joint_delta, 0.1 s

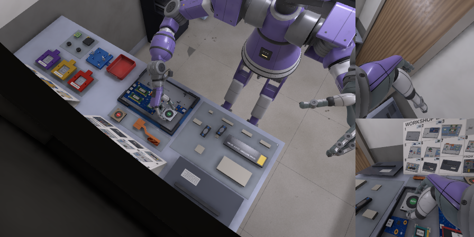R joints 20 61 -25 98 91 -29 12, 445 -249 35, 1 65 -76, 100 -1 0, 35, tips 15 12 124, 15 81 125, 7 44 63, -10 42 56. L joints 85 49 -12 128 42 -101 120, 486 247 576, 79 -56 -24, -56 -82 5, 96, tips 15 12 123, 21 -106 124, 4 -106 125, -13 -107 122. Torso joints 501. Base. Camera 848 133 1089, -35 -28 -90, -58 81 -3

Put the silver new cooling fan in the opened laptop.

R500498498498496501495485t500510499i501489499m500500500r500499500 B500500500
